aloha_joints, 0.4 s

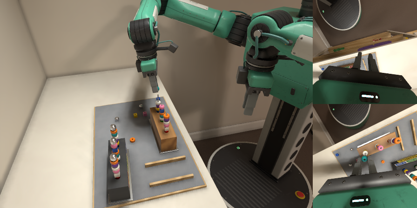R joints 115 44 -109 102 -64 86 -94, 555 -211 187, -14 9 -99, 55 84 0, 19. L joints 108 36 -85 118 109 -96 39, 453 103 241, 1 -1 -100, 71 71 0, 20. Torso joints 519. Camera 906 373 587, -42 -70 -57, -84 53 -3
[1.885, 0.626, -1.492, 2.061, 1.909, -1.671, 0.676, 0.19, 2.004, 0.775, -1.904, 1.773, -1.112, 1.495, -1.640, 0.17, 0.519]

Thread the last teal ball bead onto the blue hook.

[1.885, 0.626, -1.492, 2.061, 1.908, -1.671, 0.676, 0.19, 1.977, 0.776, -1.910, 1.794, -1.137, 1.465, -1.625, 0.13, 0.519]
